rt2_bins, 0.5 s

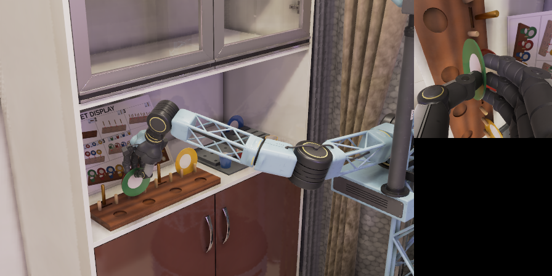R 558 790 151, 56 5 -83, 83 -10 55, 0, tips 0 -11 175, 30 7 177, 0 10 178, -30 8 177. Camera -949 1700 970, 72 -58 -37, -63 -77 -1

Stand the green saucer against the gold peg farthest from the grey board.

0 145 167 132 191 138 148 255 128 128 128 128 128 128 128 128 128 128 128 128
